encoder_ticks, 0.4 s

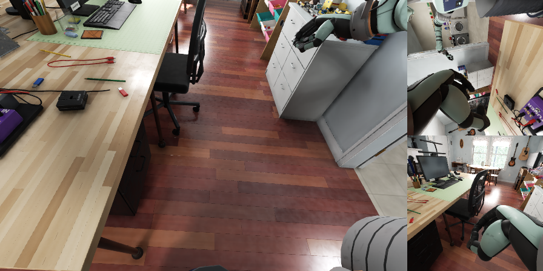R joints 116 122 -92 110 125 -54 64, 495 -423 300, 27 58 -76, 91 -42 0, 0, tips 14 35 88, 16 43 89, 6 37 55. L joints 138 113 -118 89 -47 84 24, 497 423 302, 73 -23 -64, 29 96 0, 20, tips 13 -17 91, 14 -62 92, 5 -37 62. Torso joints 164. Base. Head -24 38. Camera 189 -38 482, 55 -32 -77, -40 -91 9
3371,3439,1006,3302,3476,1429,2779,0,14,35,88,16,43,89,6,37,55,3620,3339,704,3057,1508,3008,2322,20,13,-17,91,14,-62,92,5,-37,62,164,0,0,2048,1770,2483

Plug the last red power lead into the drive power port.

3371,3438,1009,3306,3471,1427,2787,0,16,40,84,18,38,86,6,37,52,3618,3339,702,3052,1511,3011,2315,19,13,-17,91,14,-62,92,5,-37,63,164,-4,-73,2058,1770,2483
